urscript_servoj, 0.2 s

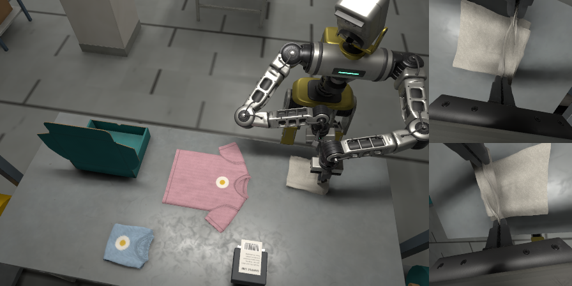R joints 51 32 -74 134 50 -93 93, 300 -34 96, 18 25 -95, -2 -97 -25, 3. L joints 86 3 -98 81 86 -87 -103, 424 -32 99, -1 10 -99, 2 99 10, 2. Torso joints 426. Base. Camera 1023 -381 1207, -53 -8 -84, -15 99 0
servoj([0.8885, 0.5576, -1.2842, 2.3348, 0.8811, -1.6265, 1.6278]) # right
rq_move(248) # right
servoj([1.4929, 0.0593, -1.7174, 1.4083, 1.5064, -1.5126, -1.8002]) # left
rq_move(251) # left
set_torso([0.426])
set_base([0.000, 0.000, 0.0000])

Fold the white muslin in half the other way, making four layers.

servoj([0.8578, 0.6363, -1.2877, 2.3509, 0.8668, -1.5817, 1.5848]) # right
rq_move(244) # right
servoj([1.4652, -0.0073, -1.7251, 1.3335, 1.4895, -1.4982, -1.8042]) # left
rq_move(255) # left
set_base([0.000, 0.000, -0.0003])
